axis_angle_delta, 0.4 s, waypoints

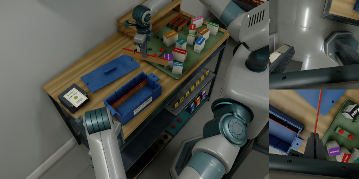R 571 -160 164, -1 -1 -100, 6 -100 1, 2. L 391 449 271, 0 0 -100, 9 -100 0, 128. Base. Camera 116 669 1087, 34 -51 -79, -88 -47 -8

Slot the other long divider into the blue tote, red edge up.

right position: -2.4 10.5 0.1; rotation: 0.02 0.00 1.00 32.7; gripper: 0.0
left position: 0.0 0.0 0.0
base: 0.0 0.0 0.0
